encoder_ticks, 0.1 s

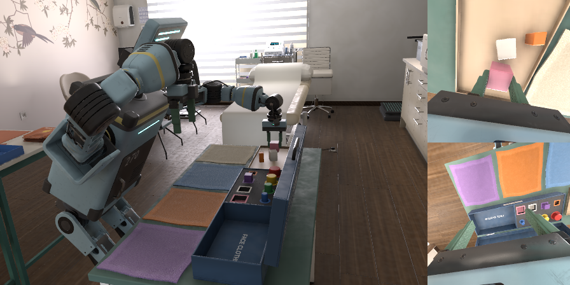R joints 158 42 -89 108 -53 106 -108, 390 -186 367, 0 0 -100, 0 100 0, 110. L joints 126 62 -107 72 -84 81 -80, 553 517 63, 0 0 -100, -100 -2 0, 41. Torso joints 376. Base. Camera 796 -1159 654, -30 90 -32, 95 29 -7
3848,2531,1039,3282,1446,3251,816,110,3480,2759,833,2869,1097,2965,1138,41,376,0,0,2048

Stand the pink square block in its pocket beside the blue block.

3848,2531,1039,3282,1446,3251,815,110,3537,2758,810,2893,1111,2997,1130,36,376,0,0,2048
